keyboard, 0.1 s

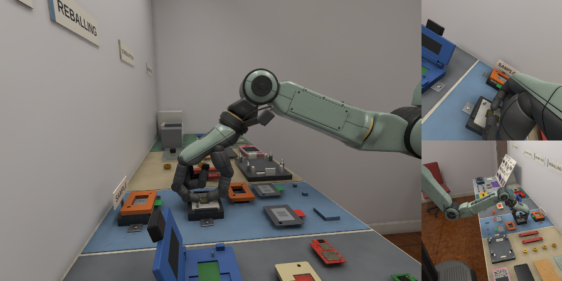R -19 216 425, 2 100 -9, -100 2 -4, 3, tips 22 40 129, 24 71 131, 8 52 85, -13 49 76. Base. Camera 234, 0 20 98, 100 2 0

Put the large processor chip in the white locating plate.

-
